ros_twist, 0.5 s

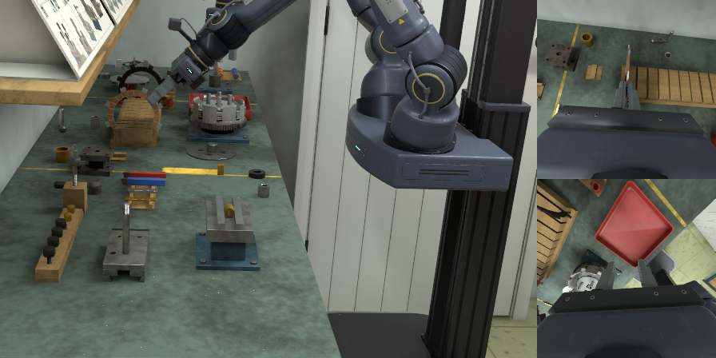R 487 -175 158, 0 0 -100, -73 -68 0, 40. L 656 107 111, 71 -1 -71, -1 -100 1, 2. Base. Camera 606 1759 507, -12 -94 -33, -99 11 7

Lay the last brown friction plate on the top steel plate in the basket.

right_twist: {linear: {x: 0.000, y: -0.001, z: 0.000}, angular: {x: 0.00, y: 0.00, z: 0.00}}
right_gripper: {position: 0.040}
left_twist: {linear: {x: -0.041, y: 0.002, z: 0.087}, angular: {x: 0.00, y: 0.00, z: 0.00}}
left_gripper: {position: 0.000}
cmd_vel: {linear: {x: 0.000, y: 0.000}, angular: {z: 0.000}}
